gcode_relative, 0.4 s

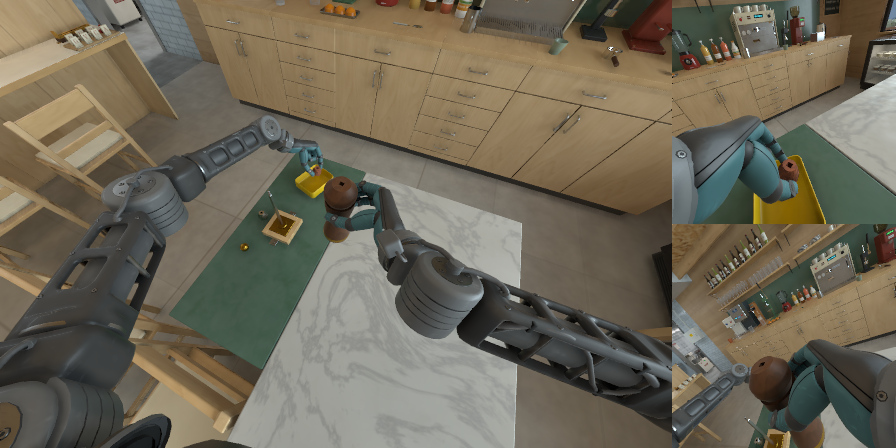R 445 125 342, 7 89 -46, 100 -8 0, 46, tips 15 16 124, 21 77 125, 4 77 125, -13 73 121. L 719 339 89, -9 -38 -92, -97 23 0, 17, tips 15 -23 124, 15 -65 126, 7 -45 63, -10 -42 56. Base. Head 25 59. Camera 221 28 677, 47 22 -86, 43 -90 0

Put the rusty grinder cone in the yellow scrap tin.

T1 G91 G1 X0.0 Y0.0 Z0.0 A0.0 B0.0 C0.0 S31.5
T2 G91 G1 X1.9 Y0.0 Z-8.3 A0.0 B0.0 C0.0 S1.7
